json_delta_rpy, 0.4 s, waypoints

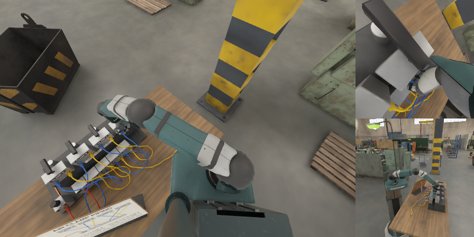R 299 555 997, -54 24 -81, 58 -60 -56, 8, tips 14 33 125, 21 57 125, 4 56 126. Base. Head 3 63. Camera 3 176 1812, 45 2 -89, 5 -100 0

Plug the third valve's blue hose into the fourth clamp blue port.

{"arm": {"position": {"x": 0.1, "y": 0.3, "z": -0.3}, "grip": 0.28, "thumb": {"thumb_x": 1.4, "thumb_y": -7.9, "thumb_z": 0.4}, "index": {"index_x": -0.2, "index_y": 10.1, "index_z": 0.7}, "middle": {"middle_x": 0.0, "middle_y": 11.3, "middle_z": 0.1}}, "base": {"forward": -0.2, "left": 0.0, "turn_left": 0.0}}
